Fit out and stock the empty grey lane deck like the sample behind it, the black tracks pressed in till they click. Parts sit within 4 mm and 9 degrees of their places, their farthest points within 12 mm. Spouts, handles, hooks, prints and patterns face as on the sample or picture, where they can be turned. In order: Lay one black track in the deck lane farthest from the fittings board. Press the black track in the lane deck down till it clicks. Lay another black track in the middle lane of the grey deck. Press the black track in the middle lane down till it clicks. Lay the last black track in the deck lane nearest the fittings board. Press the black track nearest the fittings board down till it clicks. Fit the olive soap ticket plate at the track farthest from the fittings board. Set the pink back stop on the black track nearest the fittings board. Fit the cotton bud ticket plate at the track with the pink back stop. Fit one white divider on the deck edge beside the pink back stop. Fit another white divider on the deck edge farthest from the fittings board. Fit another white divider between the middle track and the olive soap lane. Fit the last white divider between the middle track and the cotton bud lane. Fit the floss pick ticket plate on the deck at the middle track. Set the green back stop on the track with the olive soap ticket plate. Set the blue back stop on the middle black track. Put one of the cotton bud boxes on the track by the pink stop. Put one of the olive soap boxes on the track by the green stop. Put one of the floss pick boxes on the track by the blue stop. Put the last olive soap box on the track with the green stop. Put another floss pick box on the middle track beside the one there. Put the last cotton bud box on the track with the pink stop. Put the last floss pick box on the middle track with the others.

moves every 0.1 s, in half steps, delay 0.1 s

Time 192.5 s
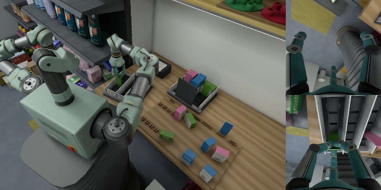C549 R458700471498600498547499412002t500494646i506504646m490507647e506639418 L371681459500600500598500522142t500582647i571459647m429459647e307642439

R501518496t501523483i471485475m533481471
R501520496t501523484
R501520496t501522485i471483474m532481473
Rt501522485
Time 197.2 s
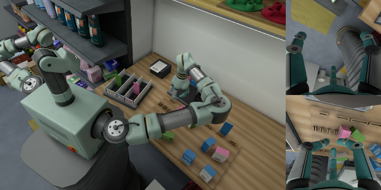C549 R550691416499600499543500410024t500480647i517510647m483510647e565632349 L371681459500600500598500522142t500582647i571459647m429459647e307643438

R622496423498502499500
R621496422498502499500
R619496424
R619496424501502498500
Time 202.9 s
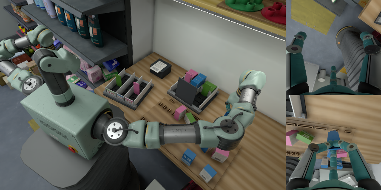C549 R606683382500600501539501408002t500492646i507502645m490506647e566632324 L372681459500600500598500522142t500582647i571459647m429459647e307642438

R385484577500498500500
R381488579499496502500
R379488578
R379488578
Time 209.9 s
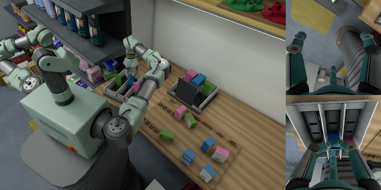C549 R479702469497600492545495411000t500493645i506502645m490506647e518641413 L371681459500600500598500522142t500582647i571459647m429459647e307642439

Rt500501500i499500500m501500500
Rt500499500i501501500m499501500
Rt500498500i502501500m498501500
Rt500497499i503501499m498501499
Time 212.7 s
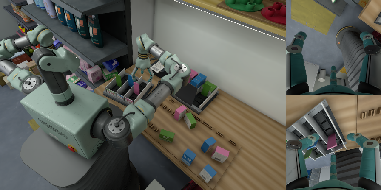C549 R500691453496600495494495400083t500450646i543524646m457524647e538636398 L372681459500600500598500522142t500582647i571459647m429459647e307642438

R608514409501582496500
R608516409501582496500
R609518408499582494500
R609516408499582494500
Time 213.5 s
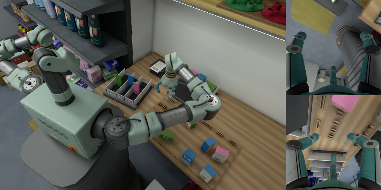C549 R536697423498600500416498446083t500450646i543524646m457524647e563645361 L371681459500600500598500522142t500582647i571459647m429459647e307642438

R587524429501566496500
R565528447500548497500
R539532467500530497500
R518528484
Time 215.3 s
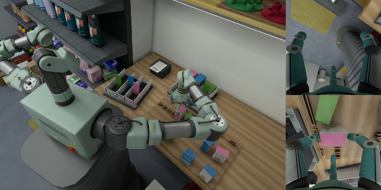C549 R551712412500600500401500483083t500450646i543524646m457524647e567654343 L371681459500600500598500522142t500582647i571459647m429459647e307642438

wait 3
R498498499
hold
hold
R498498499t500509500i492496500m507496500
Rt500512500i489494500m510494500
Rt500512500i489494500m510494500
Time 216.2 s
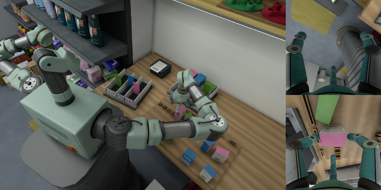C549 R551712412500600500401500483080t500452646i542524646m458524647e567654343 L371681459500600500598500522142t500582647i571459647m429459647e307642438

Rt500501500i501500500m511494500
Rt500502499i497497499m502499499
Rt500505498i493493498m504498498
Rt500509498i488491497m506497497
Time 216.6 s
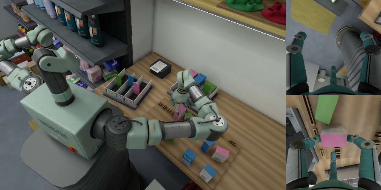C549 R551712412500600500401500483064t500458647i537522647m470517647e567654343 L371681459500600500598500522142t500582647i571459647m429459647e307642438

hold
R500488497t500511499i489490498m506497499
R498472499502498501500m503498500
R483456505502486501500t500510498i492489498
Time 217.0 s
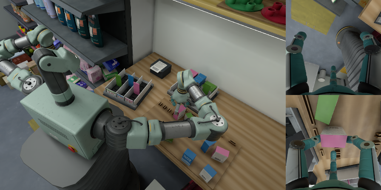C549 R551712412500600500401500483057t500460646i533523646m476514644e567654343 L371681459500600500598500522142t500582647i571459647m429459647e307642438

R459448516500466500500
R426444528500444500500i491487497
R404438541500424500500
R390434545500414500500
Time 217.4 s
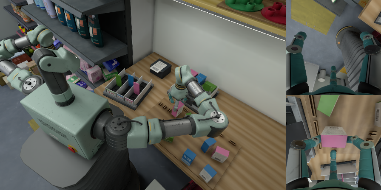C549 R546705414500600500405500469055t500461646i533523646m477513644e566650347 L372681459500600500598500522142t500582647i571459647m429459647e307642438

R383434548500408500500
R381434546500406500500
R381434546500406500500i492486497
R383434548500406500500
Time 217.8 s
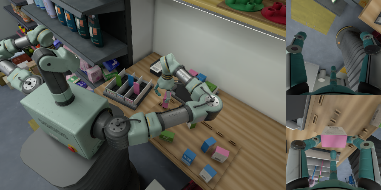C549 R527694422500600500433500426055t500460646i533523646m477513644e563642362 L371681459500600500598500522142t500582647i571459647m429459647e307642438

R383434548500406500500
R383434548502406501500
R383434548502406501500
R383438548502406501500
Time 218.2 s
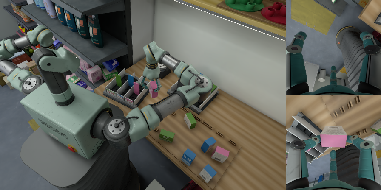C549 R507683431500600500481500402055t500460646i534522647m477513644e554633378 L371681459500600500598500522142t500582647i571459647m429459647e307642438

R383442548502406501500
R396478540502418501500e426478577
R424534529500438500500e449522561
R455582515500462500500
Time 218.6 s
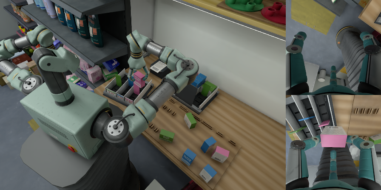C549 R488675439500600501533501406055t500460646i534522647m477513644e541623393 L371681459500600500598500522142t500582647i571459647m429459647e307642438

R482602506
R496592499
R500570497
R500542497i493486497
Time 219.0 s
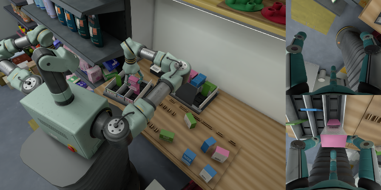C549 R482689442500600500549500413055t500460646i534522647m477513644e538633398 L371681459500600500598500522142t500582647i571459647m429459647e307642438

R500520497
R500506497
hold
hold
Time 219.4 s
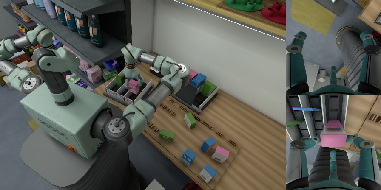C549 R482695442500600501549501413056t500460646i535521647m477513644e538637399 L371681459500600500598500522142t500582647i571459647m429459647e307642438

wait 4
R501496496
hold
hold
R502508497500502500500
R505520497500504500500
R507536498
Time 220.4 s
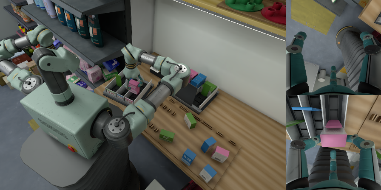C549 R482695441500600501548501412056t500460646i535521647m477513644e539637398 L371681459500600500598500522142t500582647i571459647m429459647e307642438

R506546499
R503548500
R501546498
R501536498
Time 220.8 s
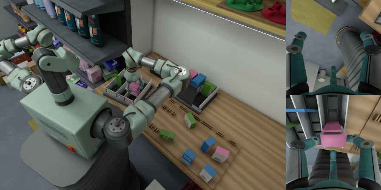C549 R483702442500600500547500412056t500460646i535521647m477513644e539642398 L371681459500600500598500522142t500582647i571459647m429459647e307642438

R500526497
R501514498
hold
hold
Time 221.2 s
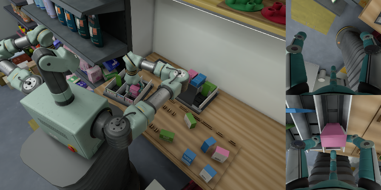C549 R483707442500600500547500412056t500460646i535521647m477513644e539645399 L371681459500600500598500522142t500582647i571459647m429459647e307642438

hold
Rt500507499i492492498
Rt500503500i498497500
Rt500499500i501500500m499500500
Rt500498500i502500500m498501500
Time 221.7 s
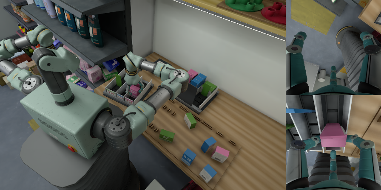C549 R483708442500600500547500412056t500459647i535521647m477513644e539646399 L371681459500600500598500522142t500582647i571459647m429459647e307642438

Rt500497500i503501500m497502501
Rt500496500i504501500m496503501
Rt500488500i511506500m482511502
Rt500485500i513507500m477513502
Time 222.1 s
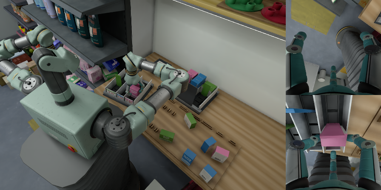C549 R483708442500600501547500412063t500456647i539523647m474515645e539646399 L371681459500600500598500522142t500582647i571459647m429459647e307642438

Rt500490500i509505500m480511501
hold
Rm495503500
hold
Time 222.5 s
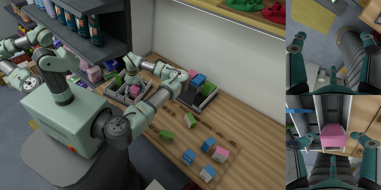C549 R483708442500600501547500412098t500443647i550529647m452527647e539646399 L371681459500600500598500522142t500582647i571459647m429459647e307642438

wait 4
R500494497
R500480497
R501462496
R506434492500502500500
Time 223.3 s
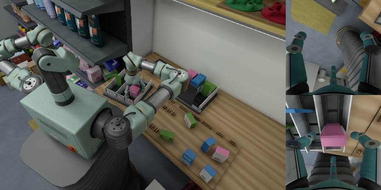C549 R483707442500600500547500412099t500443647i550529647m450529647e539645399 L371681459500600500598500522142t500582647i571459647m429459647e307642438

R520416485500506500500
R549414467501512498500
R579432448502520497500
R605466432504526495500
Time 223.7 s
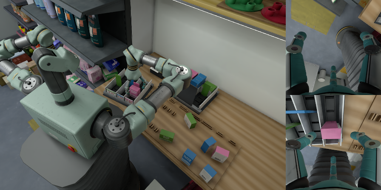C549 R486696440500600501544501410099t500443647i550529647m450529647e541637396 L371681459500600500598500522142t500582647i571459647m429459647e307642438

R618496425505530494500
R622516421505532494500e576520389
R622524421503532492500
R621526422503532492500
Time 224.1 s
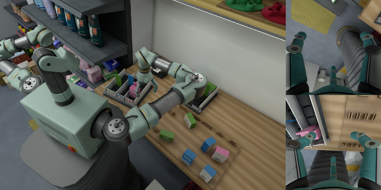C549 R504692429503600503530502405099t500443647i550529647m450529647e554635379 L371681459500600500598500522142t500582647i571459647m429459647e307642438

R621526422503532492500
R621526422505532494500
R621526422505532494500
R621528422505532494500
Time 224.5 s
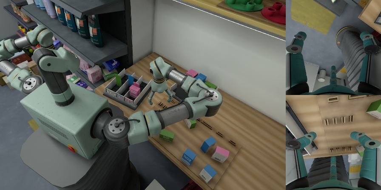C549 R524697417508600505512504401099t500443647i550529647m450529647e564639359 L371681459500600500598500522142t500582647i571459647m429459647e307642438

R621528422503532492500
R621526422503530492500
R618526425503530492500
R605528433505528494500
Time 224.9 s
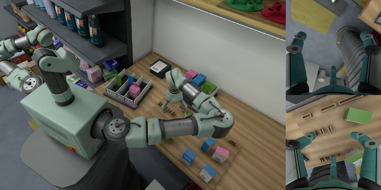C549 R545702404512599505493506400099t500443647i550529647m450529647e568642337 L371681459500600500598500522142t500582647i571459647m429459647e307642438

R585532445504522495500
R555536462502514497500
R532536479500508497500
R512526492
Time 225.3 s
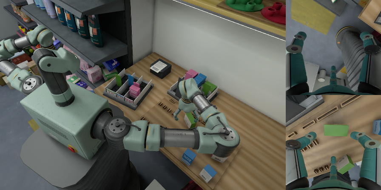C549 R560707394515599505480508402099t500443647i550529647m450529647e567645323 L372681459500600500598500522142t500582647i571459647m429459647e307642438

hold
hold
hold
hold
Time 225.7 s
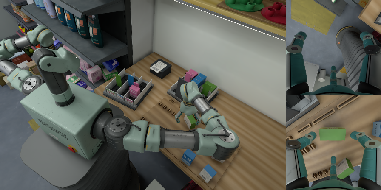C549 R562711393516599505478508403099t500443647i550529647m450529647e567646322 L372681459500600500598500522142t500582647i571459647m429459647e307642438

hold
hold
R497498500
hold
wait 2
